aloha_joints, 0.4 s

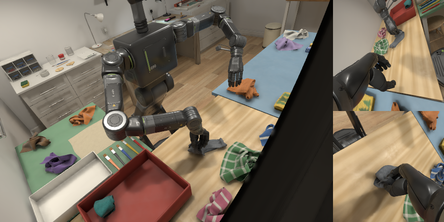R joints 67 37 -88 97 80 -69 -44, 405 -130 855, 9 -37 -93, -21 90 -38, 2, tips 18 42 122, 21 60 126, 4 58 124, -12 54 122, -28 57 109. L joints 89 87 -104 123 107 -42 -39, 341 280 977, 4 -6 -100, -47 88 -7, 44, tips 15 -17 124, 21 -77 126, 4 -77 125, -13 -77 122, -27 -79 110. Torso joints 359. Base. Camera 843 -561 1619, -63 44 -64, 68 72 -17
[1.555, 1.517, -1.813, 2.138, 1.859, -0.729, -0.679, 0.46, 0.015, -0.017, 0.124, 0.021, -0.077, 0.126, 0.004, -0.077, 0.125, -0.013, -0.077, 0.122, -0.027, -0.079, 0.110, 1.173, 0.639, -1.538, 1.686, 1.403, -1.211, -0.774, 0.02, 0.018, 0.042, 0.122, 0.021, 0.060, 0.126, 0.004, 0.058, 0.124, -0.012, 0.054, 0.122, -0.028, 0.057, 0.109, 0.359, 0.000, 0.000, 0.000]

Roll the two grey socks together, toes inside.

[1.555, 1.516, -1.812, 2.139, 1.858, -0.728, -0.677, 0.47, 0.015, -0.017, 0.124, 0.021, -0.077, 0.125, 0.004, -0.077, 0.125, -0.013, -0.077, 0.122, -0.027, -0.079, 0.110, 1.184, 0.626, -1.544, 1.693, 1.379, -1.232, -0.709, 0.00, 0.017, 0.055, 0.117, 0.020, 0.048, 0.122, 0.004, 0.055, 0.123, -0.012, 0.055, 0.122, -0.028, 0.057, 0.109, 0.359, 0.000, 0.000, 0.000]
